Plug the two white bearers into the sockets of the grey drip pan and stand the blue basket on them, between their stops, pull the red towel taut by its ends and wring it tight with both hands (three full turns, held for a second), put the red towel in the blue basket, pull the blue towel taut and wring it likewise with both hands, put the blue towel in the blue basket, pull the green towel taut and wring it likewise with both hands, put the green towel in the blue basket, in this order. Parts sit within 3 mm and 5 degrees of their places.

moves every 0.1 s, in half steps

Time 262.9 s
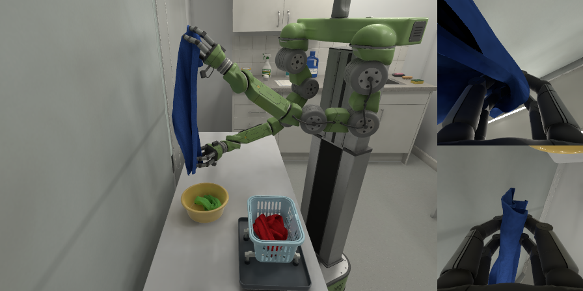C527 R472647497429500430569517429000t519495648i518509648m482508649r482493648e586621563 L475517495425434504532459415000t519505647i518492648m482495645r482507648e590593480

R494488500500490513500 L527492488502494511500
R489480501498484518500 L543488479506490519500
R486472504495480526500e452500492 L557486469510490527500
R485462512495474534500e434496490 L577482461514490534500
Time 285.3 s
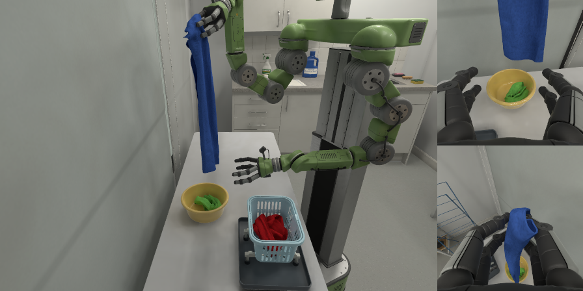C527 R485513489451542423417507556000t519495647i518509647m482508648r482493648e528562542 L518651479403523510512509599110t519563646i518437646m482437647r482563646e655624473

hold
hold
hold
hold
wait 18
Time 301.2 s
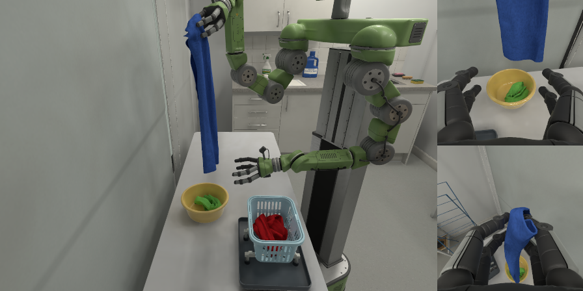C527 R485513489452542423417507556000t520495648i518509647m482507648r482493649e528562542 L518651479403523510512509599110t519563646i518437646m482437647r482563646e655624473

hold
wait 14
R503500499500506500500
R501502496500510500500
R502502494500518500500e522504480
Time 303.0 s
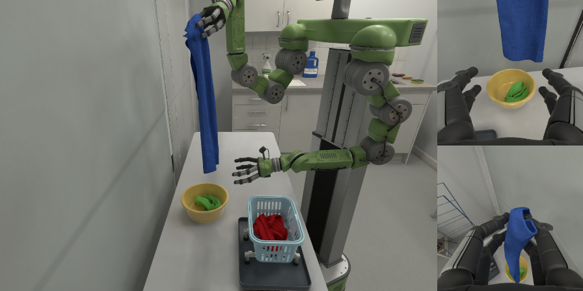C527 R485513489449542425419507558000t519495648i518509647m482507648r482493649e529562540 L518651479403523510512509599110t519563646i518437646m482437647r482563646e655624473

R501504492500524500500
R502506488500530500500e536508462
R498508487500536500500e543508455
R498508487500538500500e546506452
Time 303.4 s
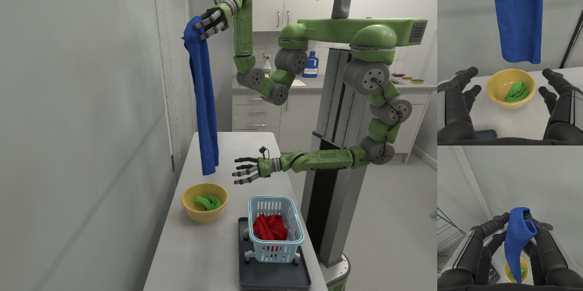C527 R483515486434542438434507575000t519495648i518509647m482507648r482493649e537564533 L518651479403523510512509599110t519563646i518437646m482437647r482563646e655624473

R498508487500540500500e544506452
R498508489500540500500r500554449e538506450
R498506489502538501500e531506447
R497506490502534501500
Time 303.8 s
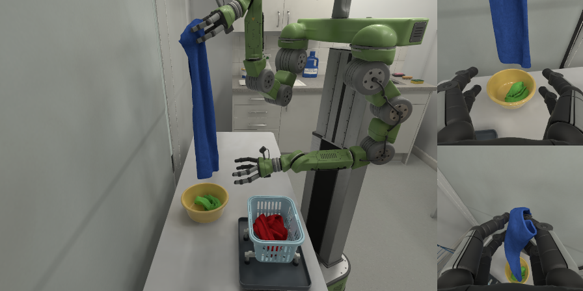C527 R482517484420543458457507590000t519495648i518509647m482506648r482492649e545565522 L518651479403523510512509599110t519563646i518437646m482437647r482563646e655624473

R499504491499528502500
R499504496499520502500
R500502500500514500500
R501500503500508500500
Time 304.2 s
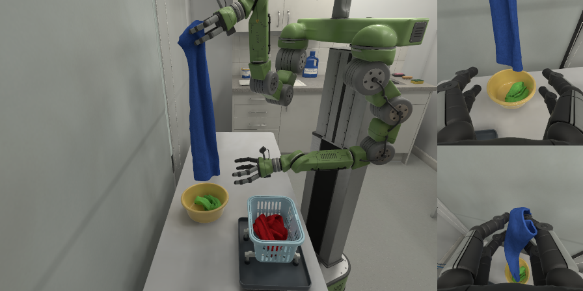C527 R481518483414542471471507595000t519495648i518509647m482506648r482492649e548565516 L518651479403523510512509599110t519563646i518437646m482437647r482563646e655624473

hold
hold
hold
hold
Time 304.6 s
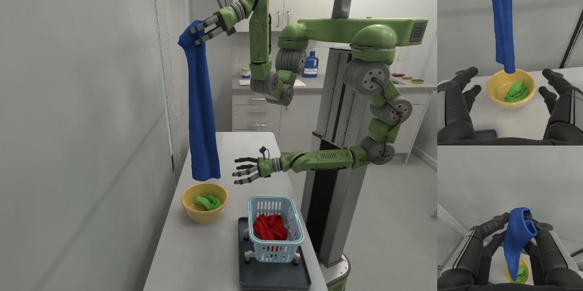C527 R481518483414542473473507596000t519495648i518509647m482506648r482492649e548565515 L518651479403523510512509599110t519563646i518437646m482437647r482563646e655624473

hold
R501500504
R500500506
hold
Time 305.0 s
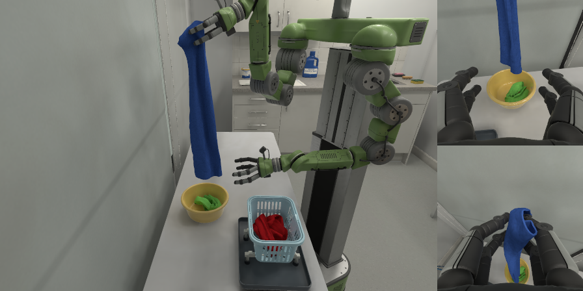C527 R481518483414542473473507596000t519495648i518509647m482506648r482492649e548566516 L518651479403523510512509599110t519563646i518437646m482437647r482563646e655624473

hold
hold
hold
hold
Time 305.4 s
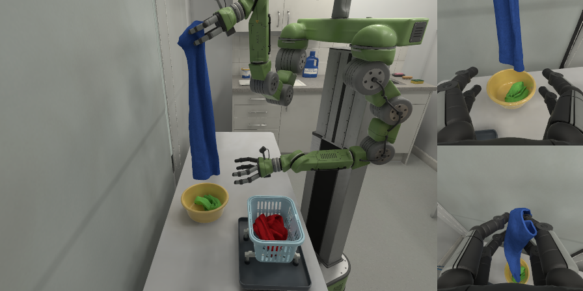C527 R481518483414542473473507596000t519495648i518509647m482506648r482492649e548566516 L518651479403523510512509599110t519563646i518437646m482437647r482563646e655624473

hold
hold
hold
hold
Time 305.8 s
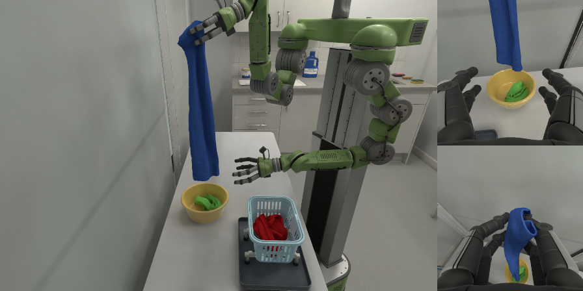C527 R481518483414542473473507596000t519495648i518509647m482506648r482492649e548566516 L518651479403523510512509599110t519563646i518437646m482437647r482563646e655624473

hold
hold
hold
hold
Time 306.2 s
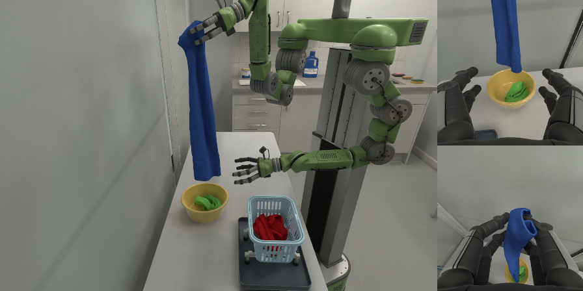C527 R481518483414542473473507596000t519495648i518509647m482506648r482492649e548566516 L518651479403523510512509599110t519563646i518437646m482437647r482563646e655624473

hold
hold
hold
hold
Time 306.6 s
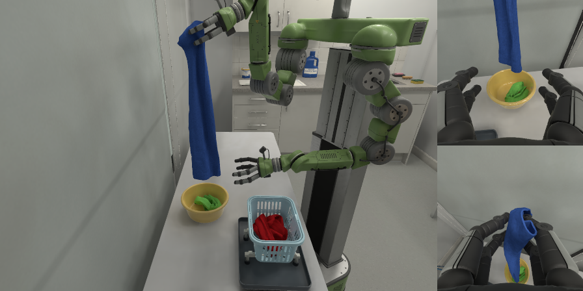C527 R481518483414542473473507596000t519495648i518509647m482506648r482492649e548566516 L518651479403523510512509599110t519563646i518437646m482437647r482563646e655624473

hold
hold
hold
hold
hold
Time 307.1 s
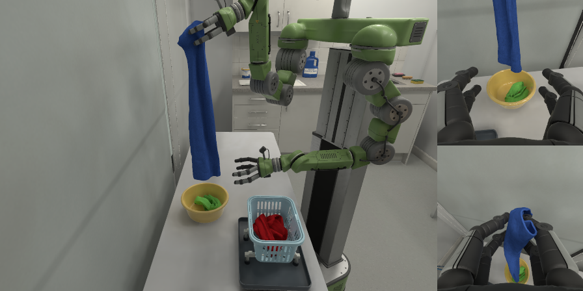C527 R481518483414542473473507596000t519495648i518509647m482506648r482492649e548566516 L518651479403523510512509599110t519563646i518437646m482437647r482563646e655624473

hold
hold
hold
hold
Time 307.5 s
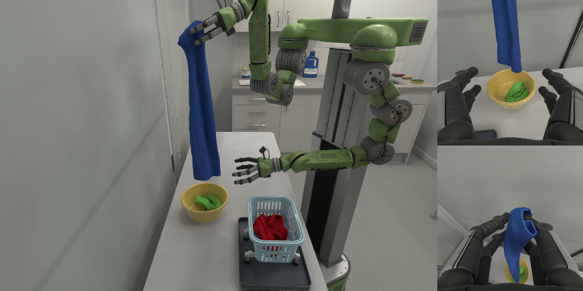C527 R481518483414542473473507596000t519495648i518508647m482506648r482492649e548566516 L518651479403523510512509599110t519563646i518437646m482437647r482563646e655624473

hold
hold
hold
hold
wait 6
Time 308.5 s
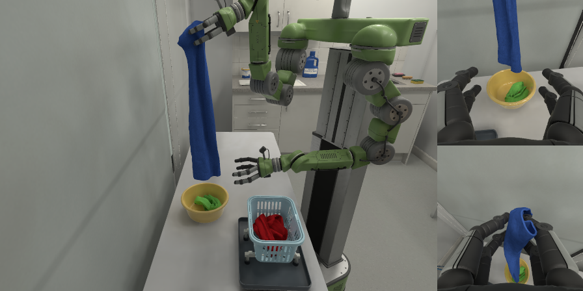C527 R481518483414542473473507596000t519495648i518508647m482506648r482492649e548566516 L518651479403523510512509599110t519563646i518437646m482437647r482563646e655624473

hold
hold
hold
hold
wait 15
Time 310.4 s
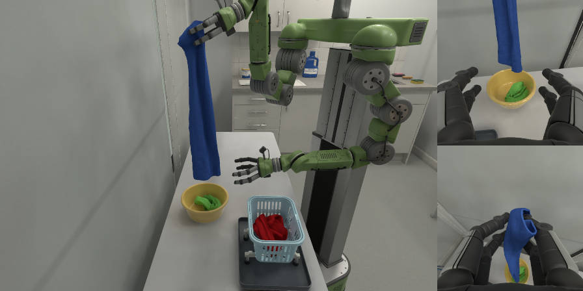C527 R481518483414542473473507596000t519495648i518508647m482506648r482492649e548566516 L518651479403523510512509599110t519563646i518437646m482437647r482563646e655624473

hold
hold
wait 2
L490498503t500499500i500503500m500501500r500497500
L476496502499500502500t500493500i500508500m500507500r500492500
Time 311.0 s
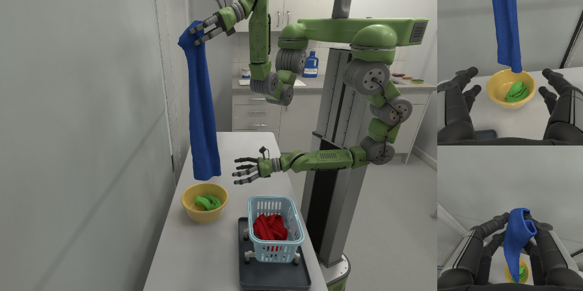C527 R481518483414542473473507596000t519495648i518508647m482506648r482492649e548566516 L518651479403523510512509599110t519563646i518437646m482437647r482563646e654624473

L459494503499500504500t500488500i500512500m500512500r500488500
L446496505499502504500t500496501i500508501m500507501r500492501
L437494506501502504500t500483501i500527500m500526500r500473500
L432492506501500504500t500502500i500502500m500502500r500498500
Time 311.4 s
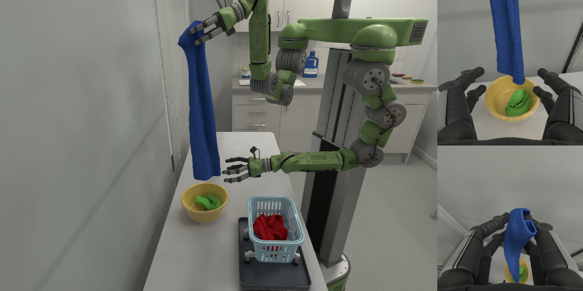C527 R481518483414542473473507596000t519495648i518508647m482506648r482492649e548566516 L506650480403520511513510599086t519553647i518451647m482450648r482549647e644627473

L430490506499500504500t500502499m500499499
L432490506499502504500t500504499
L435492505
L442494503
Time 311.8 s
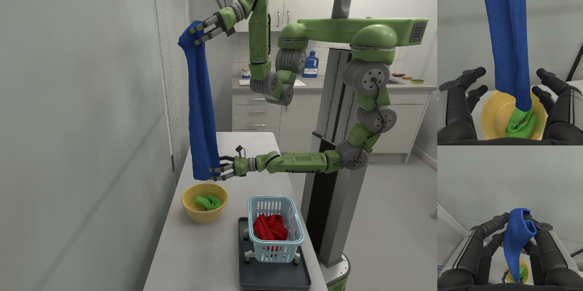C527 R481518483414542473473507596000t519495648i518508647m482506648r482492649e548566516 L493648481402517511513510599087t519553647i518450647m482450647r482550647e629629473

L454494503500500500500
L472494503
L487496502
hold
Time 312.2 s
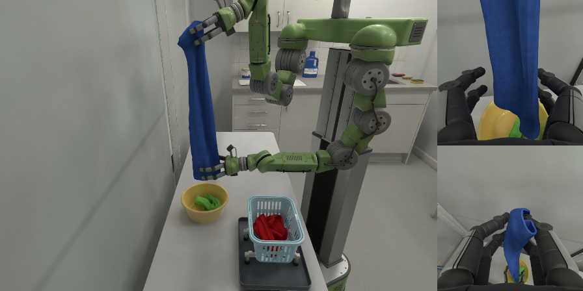C527 R481518483414542473473507596000t519495648i518508647m482506648r482492649e548566516 L484647481402517512513510599086t519552647i518449646m482449647r482551646e622629473

hold
hold
L501500503t500495500i500503500m500503500r500497500
L502500505t500493500i500506500m500505500r500495500
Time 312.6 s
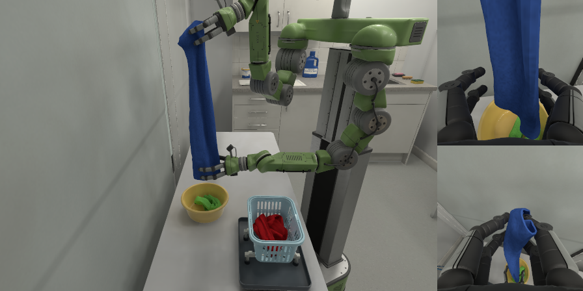C527 R481518483414542473473507596000t519495648i518508647m482506648r482492649e548566516 L484647481402517511513510599085t519551647i518449646m482449647r482551646e622629473

Lm500505500r500495500
L502498505i500506500m500505500r500495500e498494499
Li500506500m500505500r500495500e497492501
Li500505500m500505500r500495500
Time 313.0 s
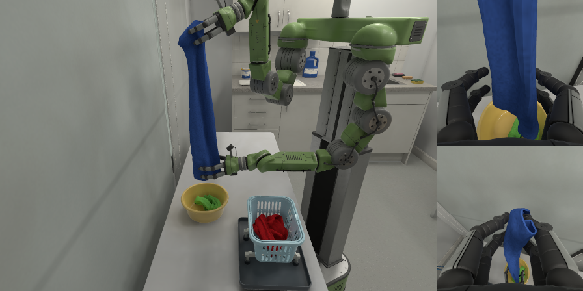C527 R481518483414542472473507596000t519495648i518508647m482506648r482492649e548566516 L484647482402517511513510599073t519545647i518455646m482455647r482545646e622628473

Lt500499500i500505500m500505500r500495500
Lt500496500i500505500m500505500r500495500
Lt500495500i500505500m500505500r500495500
Lt500495500i500505500m500505500r500495500
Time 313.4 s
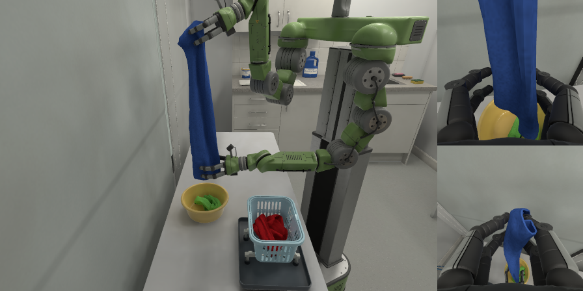C527 R481518483414542473473507596000t519495648i518508647m482506648r482492649e548566516 L484647482402517511513510599063t519542647i518462646m482461647r482539646e622628473

Lt500495500i500505500m500505500r500495500
Lt500495500i500505500m500505500r500495500
Lt500495500i500505500m500505500r500495500
Lt500495500i500505500m500505500r500495500
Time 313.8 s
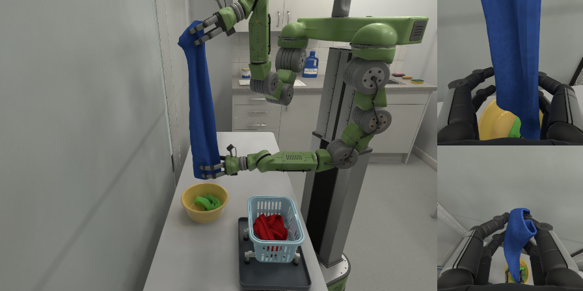C527 R481518483414542473473507596000t519495648i518508647m482506648r482492649e548566516 L484647482402517511513510599052t519536647i518468646m482466647r482534646e622628473

Lt500495500i500505500m500505500r500495500
Lt500495500i500505500m500505500r500495500
Lt500495500i500505500m500505500r500495500
Lt500495500i500505500m500505500r500495500
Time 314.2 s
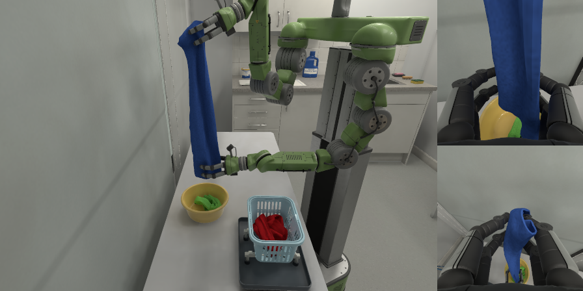C527 R481518483414542473473507596000t519495648i518508647m482506648r482492649e548566516 L484647482402517511513510599040t519530647i518473646m482472647r482528647e622628473

Lt500495500i500505500m500505500r500495500
Lt500495500i500505500m500505500r500495500
Lt500495500i500505500m500505500r500495500
Lt500495500i500505500m500505500r500495500
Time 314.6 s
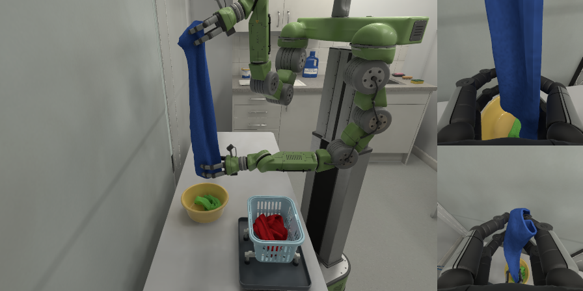C527 R481518483414542473473507596000t519495648i518508647m482506648r482492649e548566516 L484647482402517511513510599030t519524647i518478646m482477647r482523646e622628473

Lt500495500i500505500m500505500r500495500
Lt500495500i500505500m500505500r500495500
Lt500495500i500505500m500505500r500495500
Lt500495500i500505500m500505500r500495500
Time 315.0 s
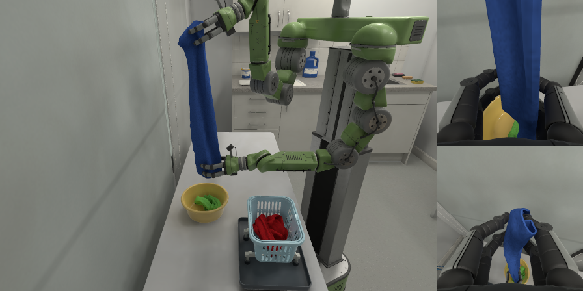C527 R481518483414542473473507596000t519495648i518508647m482506648r482492649e548566516 L484647482402517511513510599017t519517647i518484646m482483647r482517647e622628473

Lt500495500i500505500m500505500r500495500
Lt500495500i500505500m500505500r500495500
Lt500495500i500505500m500505500r500495500
Lt500495500i500505500m500505500r500495500
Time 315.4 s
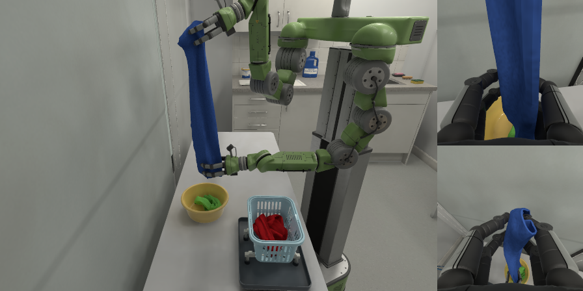C527 R481518483414542473473507596000t519495648i518508647m482506648r482492649e548566516 L484647482402517511513510599006t519512647i518489647m482488647r482512647e622628473

Lt500495500i500505500m500505500r500495500
Lt500495500i500505500m500505500r500495500
Lt500495500i500505500m500505500r500495500
Lt500493499i500507499m500506499r500494499
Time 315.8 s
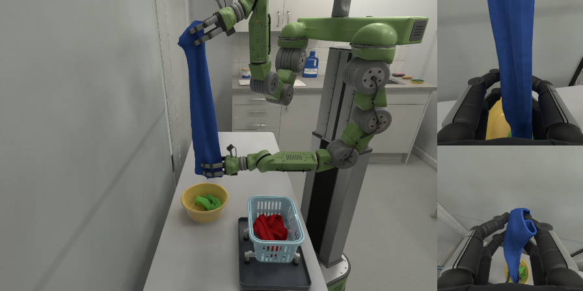C527 R481518483414542473473507596000t519495648i518508647m482506648r482492649e548566516 L484647482402517511513510599000t519508648i518492648m482492647r482508647e622628473

Lt500492499i500508499m500507499r500493499
Lt500488495i500516493m500515493r500485493
Lt500473484i500537476m500536477r500464477
Lt500461470i500551455m500550456r500450456
